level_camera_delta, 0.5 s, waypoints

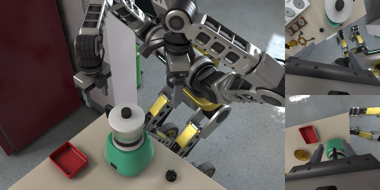R -155 635 607, 0 100 0, 65 0 76, 60. L 83 502 530, 0 100 0, -8 0 100, 110. Base. Camera 1609, 0 72 70, 100 0 0

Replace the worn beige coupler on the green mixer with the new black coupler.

R533543465500499500500 L500500499
